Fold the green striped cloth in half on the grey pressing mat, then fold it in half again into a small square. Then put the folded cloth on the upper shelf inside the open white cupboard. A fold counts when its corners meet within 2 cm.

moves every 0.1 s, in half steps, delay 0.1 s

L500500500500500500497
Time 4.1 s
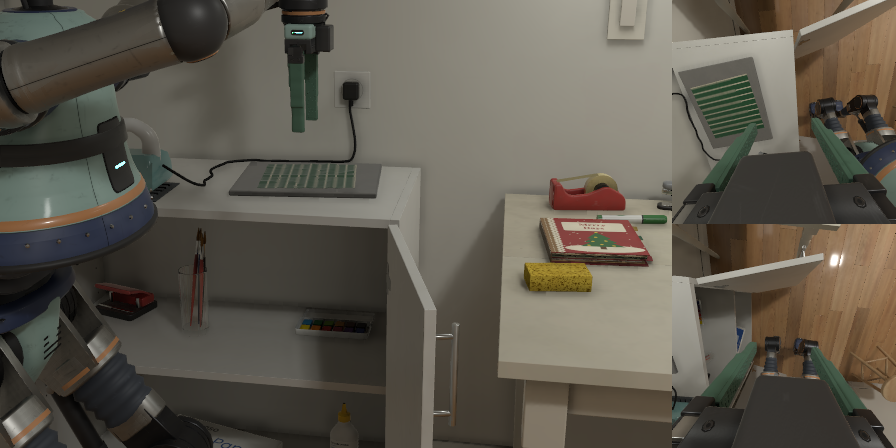C517 R490564584500600501484500401080e460521520 L483562674501600500484500401080e419513702

L495510506500504500500
L487526519500512500494
L477546530500520500500
L470562538500526500493e457534515
L465570541500530500500e446506503
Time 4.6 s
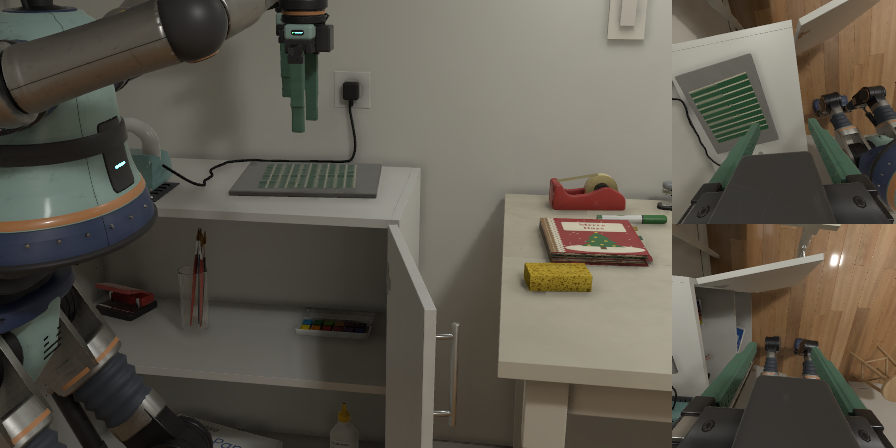C517 R490564584500600501484501401080e460521520 L480569678501600500473500404066e416519705

L463572545500532500494e443488496
L464572547501532502500
L464572547501530502494
L463572545500530500500
L463570545500530500496
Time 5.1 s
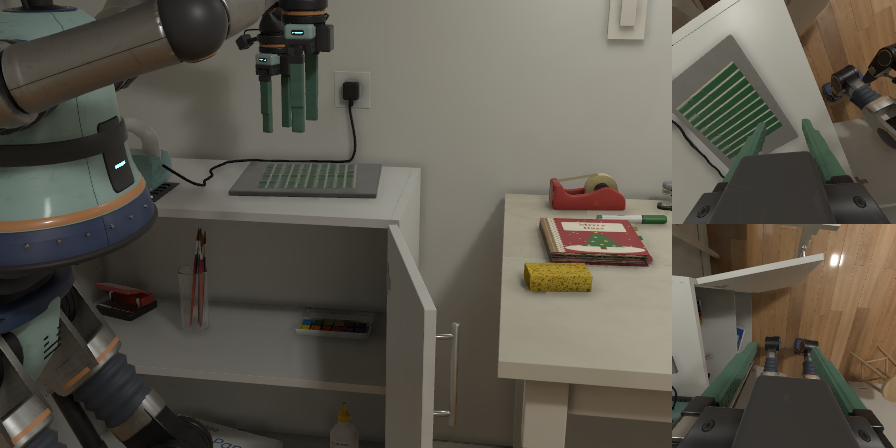C517 R490564584500600501484501401080e460521520 L470589691500600500446500416052e402518705

L467564543500528500500
L472556537500524500500
L479544529500520500500
L483534521500514500500
L490520514500508500500
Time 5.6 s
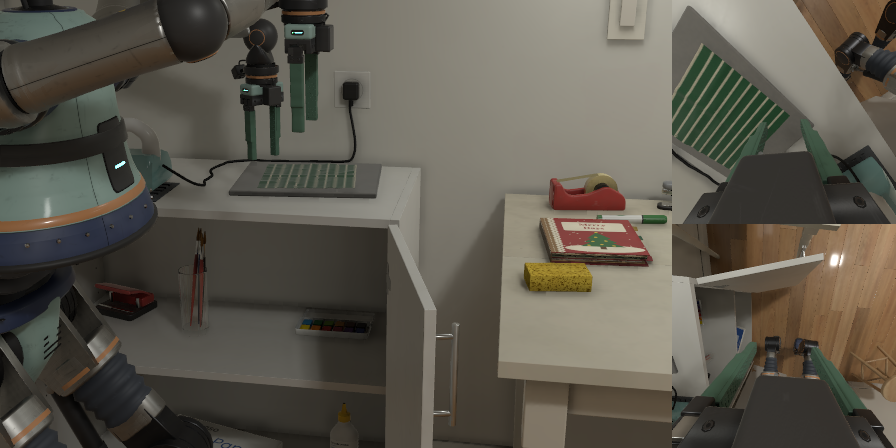C517 R490564584500600501484501401080e460521520 L463604701500600499429500430048e397518704

L496508505502504499497
L498500501503500500497
L500498500501500502497
hold
hold
